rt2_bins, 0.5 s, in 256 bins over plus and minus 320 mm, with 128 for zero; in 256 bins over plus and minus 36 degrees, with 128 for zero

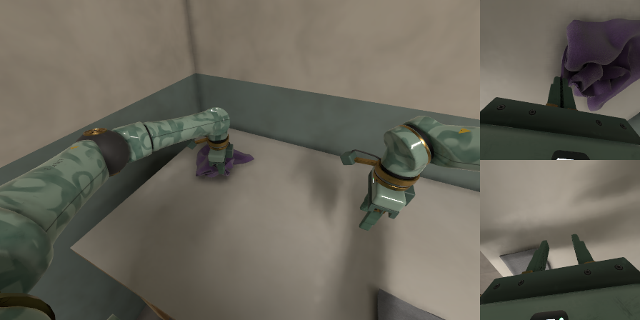R 540 -107 943, 0 0 -100, 100 -1 0, 46. L 609 332 855, 8 2 -100, 94 33 9, 2. Base. Head 26 40. Camera 155 37 1352, 69 34 -64, 44 -90 0

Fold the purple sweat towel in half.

0 128 128 129 128 128 128 150 126 127 130 128 128 128 254 128 128 128 128 128
